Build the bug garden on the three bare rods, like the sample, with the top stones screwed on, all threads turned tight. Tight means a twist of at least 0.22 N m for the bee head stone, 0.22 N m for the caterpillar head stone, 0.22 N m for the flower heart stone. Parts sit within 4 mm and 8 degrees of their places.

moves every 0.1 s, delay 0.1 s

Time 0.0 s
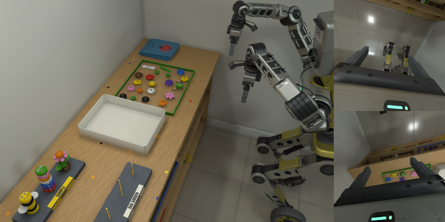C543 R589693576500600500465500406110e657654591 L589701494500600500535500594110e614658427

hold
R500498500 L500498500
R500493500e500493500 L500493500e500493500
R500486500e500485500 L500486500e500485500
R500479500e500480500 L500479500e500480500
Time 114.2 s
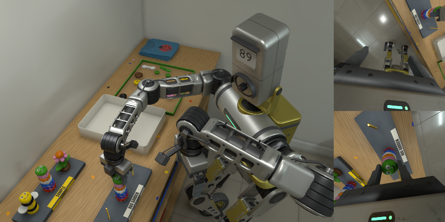C543 R455730401500600500582500443043e483676468 L515668363500600500468500595110e576626327

hold
R502500499500508500500
R502500499500523500500
R502500499500537500500
R502500499500546500500
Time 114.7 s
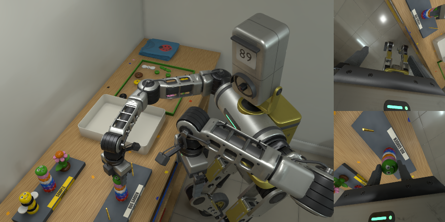C543 R455730401500600500567500426043e483676467 L515668363500600500468500595110e576626327

R502500499500551500500
R502500499500553500500
R501500500500554500500
R501500500499554500500
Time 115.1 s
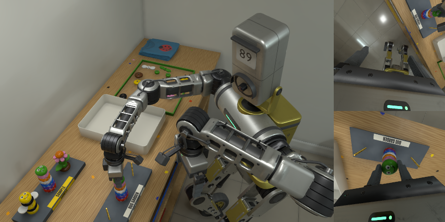C543 R455730400500600500498500400043e483676467 L515668363500600500468500595110e576626327

R502500500499553500500
R502500501500553500500
R502500501500553499500
R502500501499553500500
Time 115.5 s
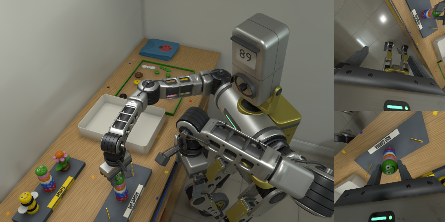C543 R455730400500600500427500431043e483676467 L515668363500600500468500595110e576626327

R502500502500554500500
R503499502500554499500
R503499502500553499500
R503499502500553499500
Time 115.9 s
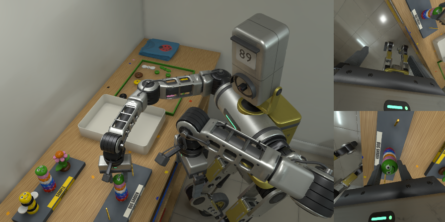C543 R455730400499600499400499504043e483676467 L515668363500600500468500595110e576626327

R504499502501553499500
R504499502501553499500
R504499502501553499500
R505499501500553499500
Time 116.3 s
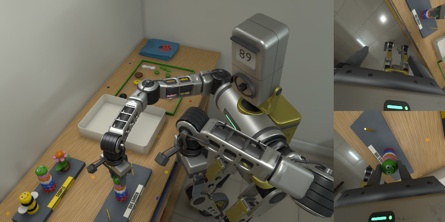C543 R455730400499600500432500574043e483676467 L515668363500600500468500595110e576626327

R505499501500554499500
R505499501500553498500
R505499500500553498500
R505499500499553498500
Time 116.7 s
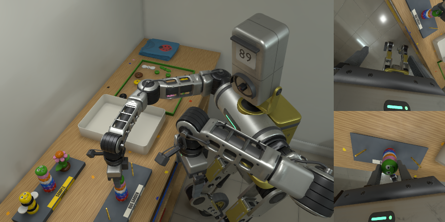C543 R455730401499600500505500600043e483676467 L515668363500600500468500595110e576626327

R505499500499553499500
R505499499499553499500e500497501
R505499499499553499500e500496501
R504499499499553499500
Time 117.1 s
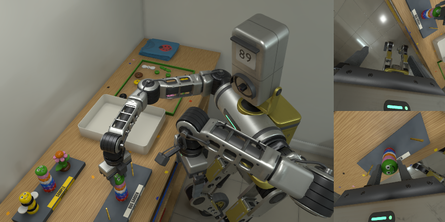C543 R455730401499600501575500566043e483675467 L515668363500600500468500595110e576626327

R504499499499549499500
R504499498499543500500
R503499498500531500500
R503499498500514500500
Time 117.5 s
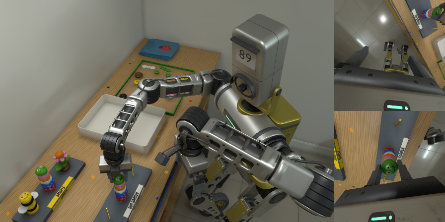C543 R455730401500600500600500504043e483675468 L515668363500600500468500595110e576626327

hold
hold
R503499498499501500510
R503499498499501500509
R503499499500500500500
